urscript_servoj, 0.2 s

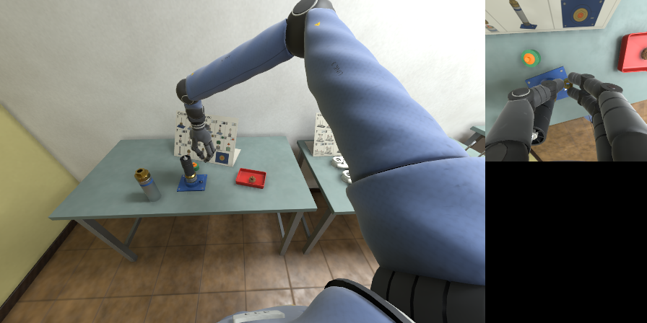R joints 114 13 -127 90 -59 23 -66, 837 -16 150, 0 0 -100, -61 -79 0, 5, tips 0 -15 176, 15 12 177, -15 13 178. Torso joints 642. Base. Head -16 41. Camera 139 -28 705, 72 -21 -66, -28 -96 0
servoj([1.9854, 0.2216, -2.2087, 1.5622, -1.0316, 0.3987, -1.1574])
rq_move(247)
set_thumb([0.000, -0.015, 0.176])
set_index([0.015, 0.012, 0.177])
set_middle([-0.015, 0.013, 0.178])
set_torso([0.642])
set_base([0.000, 0.000, 0.0000])
set_head([-0.2812, 0.7163])

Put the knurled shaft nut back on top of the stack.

servoj([2.0628, 0.1781, -2.2311, 1.5625, -1.0167, 0.4885, -1.4705])
rq_move(255)
set_thumb([0.000, -0.007, 0.173])
set_index([0.015, 0.007, 0.175])
set_middle([-0.015, 0.006, 0.176])
set_head([-0.2784, 0.7166])
